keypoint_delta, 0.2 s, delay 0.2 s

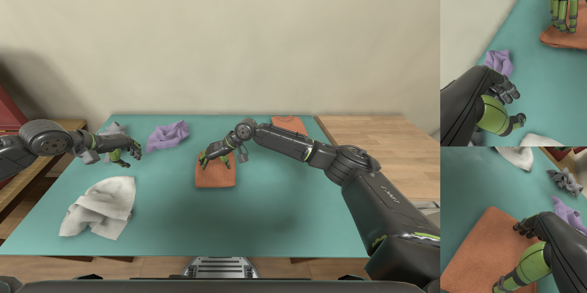R -17 518 353, 0 100 0, -100 0 0, 94, tips 15 -8 124, 21 101 126, 4 101 125, -12 101 122, -28 101 104. L -312 421 312, 0 100 0, -50 0 -87, 25, tips 15 -27 124, 21 -67 125, 4 -67 125, -13 -67 121, -28 -69 109. Base. Head 0 48. Camera 1369, 0 74 67, 100 0 0

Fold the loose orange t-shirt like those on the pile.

R501503500t500500500i500500500m500500500r500499500l500500500 L500500500t500501500i500500500m500500500r500501500 B500500500 E501500
